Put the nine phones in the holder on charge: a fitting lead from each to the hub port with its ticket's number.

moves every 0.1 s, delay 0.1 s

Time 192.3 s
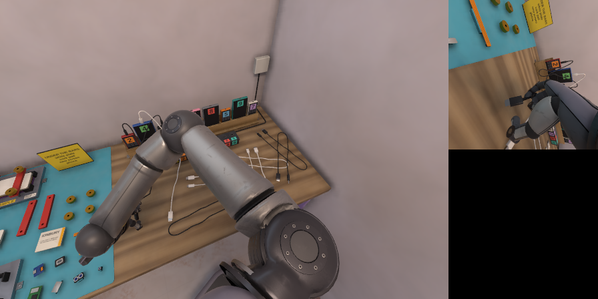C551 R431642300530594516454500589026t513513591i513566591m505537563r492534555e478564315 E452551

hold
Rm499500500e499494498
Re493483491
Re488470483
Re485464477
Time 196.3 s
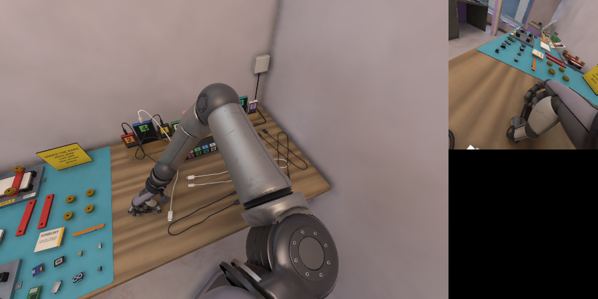C551 R433654304505593463401500487025t513513591i513565591m505537562r492534555e496554324 E452551

R500497495
R500492495
R500486496
R500479499
R499474504
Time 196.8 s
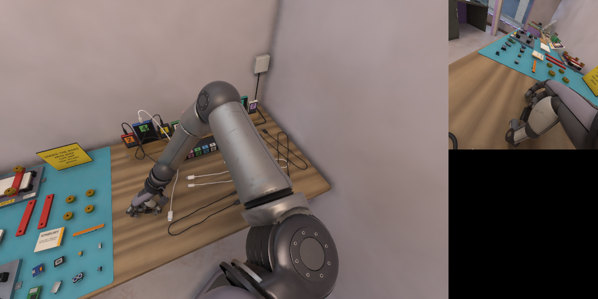C551 R433651302505593463401500487033t513508592i513570592m505537562r492534555e497551324 E452551

R499471509
R498472512e498475489
R499481509
R499490504
hold
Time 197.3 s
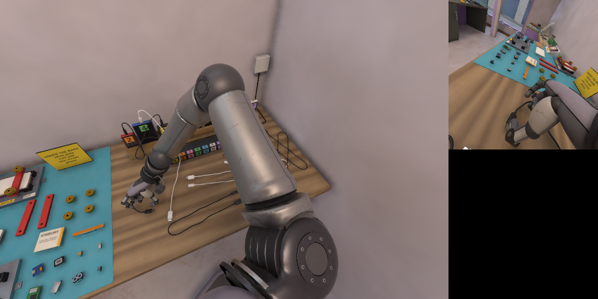C551 R432640306505593463401500487033t513508592i513570592m505537562r492534555e497542320 E452551

hold
hold
R500500499
R501500500 B501501500
R503500501 B501503500
R505500501 B502505500
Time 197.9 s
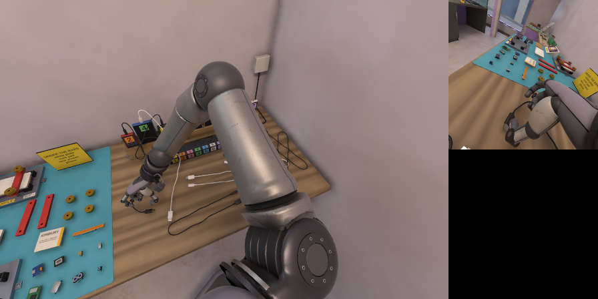C551 R432640307505593463401500487033t513508592i513570592m505537562r492534555e497542320 E452551

R506499501 B503506500
R508499502 B504507500
R510499503 B504508500
R512499504 B504510500
R513499504 B505511500
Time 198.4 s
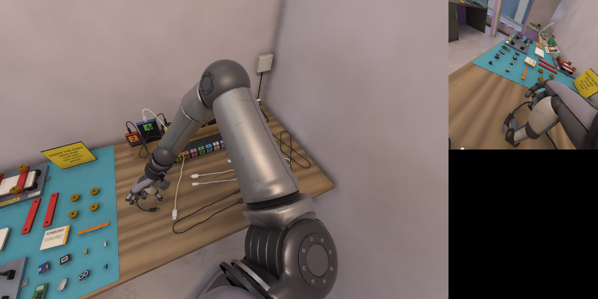C551 R436640308505593463401500487033t513508592i513570592m505537562r492534555e500541321 E452551

R514499505 B505512500
R515500505 B506512500
R516500506 B506513500
R517500506 B507514500
R518499507 B507514500
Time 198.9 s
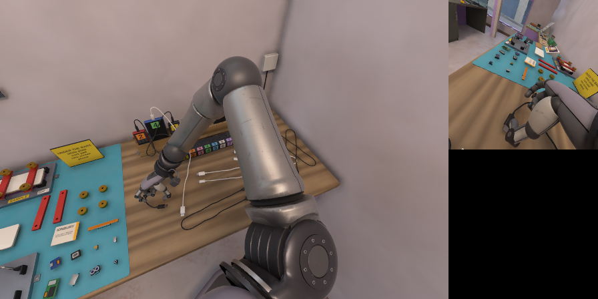C551 R442640311505593463401500487033t513508592i513570592m505537562r492534555e505540323 E452551

R518499506 B507515500
R519499507 B506515500
R519499506 B507515500
R519499507 B507514500
R518500507 B507514500
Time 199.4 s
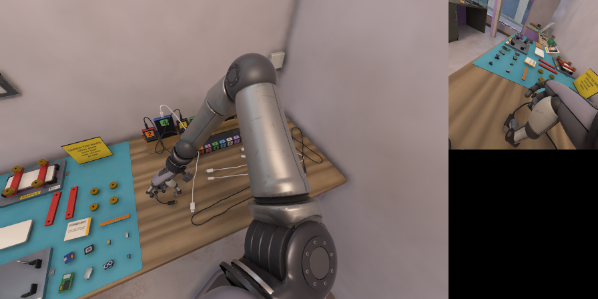C551 R452640315505593463401500487033t513508592i513570592m505537562r492534555e512539324 E452551

R517500507 B506514500
R517499506 B506514500
R516499505 B506513500
R516500505 B506512500
R514500505 B505511500
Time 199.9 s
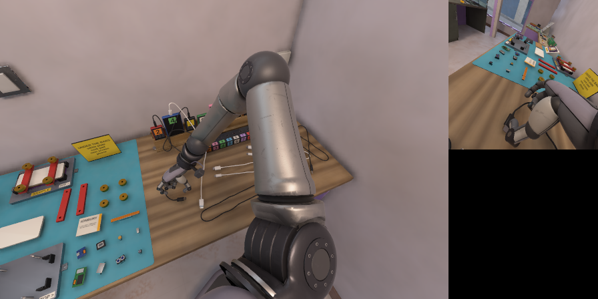C551 R459640318505593463401500487033t513508592i513570592m505537562r492534555e518539324 E452551

R513499505 B505510500
R512499504 B504509500
R510499503e503497499 B504508500
R508499503 B503506500
R506499502 B502505500
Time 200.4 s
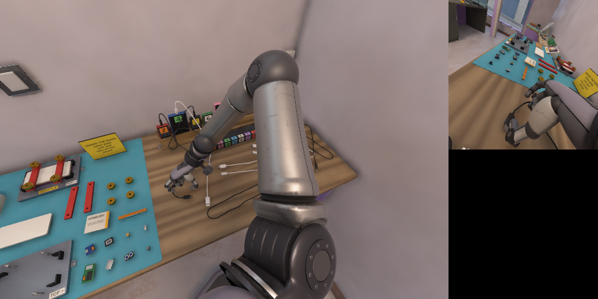C551 R464640320505593463401500486033t513508592i513570592m505537562r492534555e521538324 E452551

R505500501 B501504500
hold
R502499499
hold
hold
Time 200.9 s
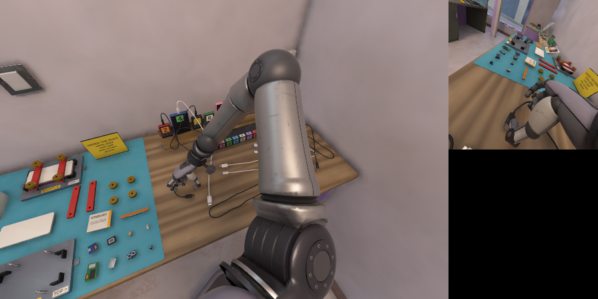C551 R466640320505593463401500487033t513508592i513570592m505537562r492534555e521538324 E452551

hold
E499500
E488497
E466491
E445485
E439483
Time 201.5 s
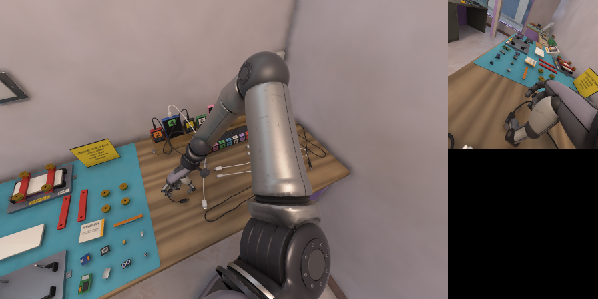C549 R456641315509593464403500475033t513508592i513570592m505537562r492534555e510539325 E446549

E455487
hold
hold
hold
hold
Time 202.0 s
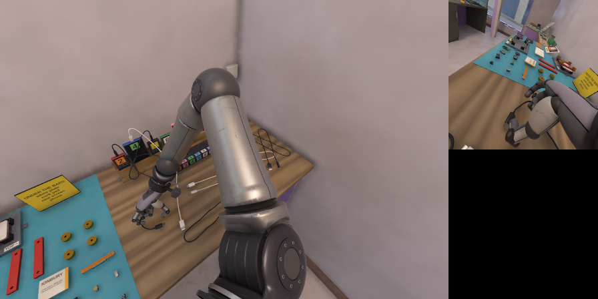C546 R442642307515593466408500461033t513508592i513570592m505537562r492534555e495540325 E437546

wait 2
R499495498499493501500t500503499i500497499
R498491497498485502500t501512499i501489499
R496494496498473504500
R495500495497463505500t501510499i500495500
R494505495497456504500t500504500i500497500
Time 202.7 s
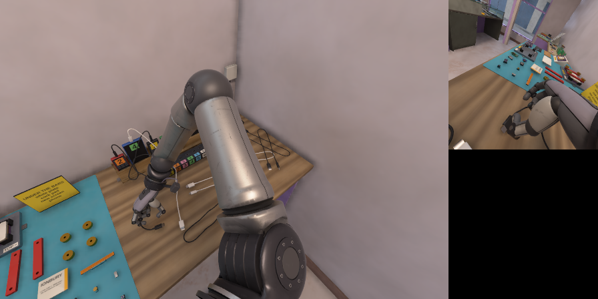C546 R441640306519593467419496442018t514518591i514560592m505537562r492534555e492540324 E437546

R494507495497453502500t499496499i500497499m500500499e455523488
R493507494497452500500t500495500i501497500m499500500e452523482
R493506493497451498500t500501500i500498500m499500500e450525477
R493504494497451495500t501503500m500500501
R493503494496453493500t501504500
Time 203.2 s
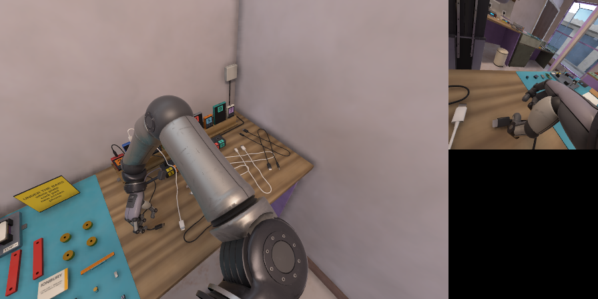C546 R439643305538591486485491402015t514520591i514557591m505537562r492534555e469552316 E437546

R494502495496456491500t500502499i500496499m501500499
R494504495496461491500t500502500i500499500m501500500
R496507496496470493500t500503499i501497499m500500499
R497511497497480495500t500500501i500502500m500500501
R499509498t500499500
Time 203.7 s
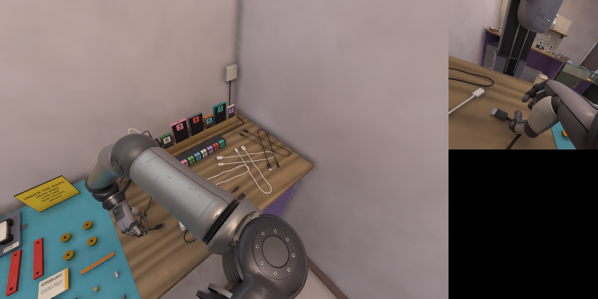C546 R437646304551586505537483409010t514523590i515555591m506537562r492534555e456565305 E437546

R500505499500496499500t500499500
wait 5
R501499499
hold
hold
hold
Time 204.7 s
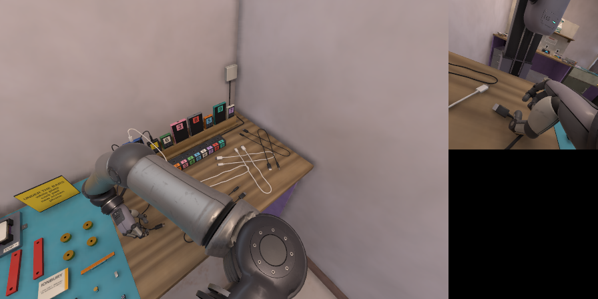C546 R437647304552585507540483410012t514522590i515557591m506537563r492534555e455567304 E437546

R505502501499500499500
R509505503498499499500
R513508504498499499500
R513509504498499499500
R512512504
R509514503
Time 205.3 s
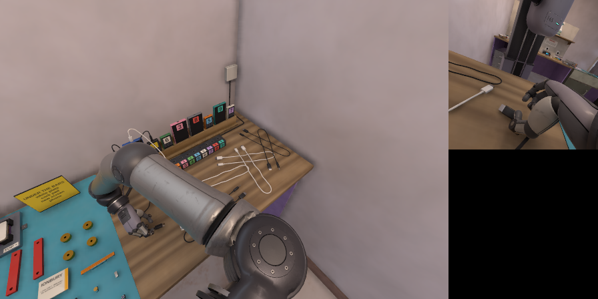C546 R441650306553585505541480411012t514522590i515557591m506537563r492534555e456569306 E437546

R506514502
R503511500
R501506499
hold
hold
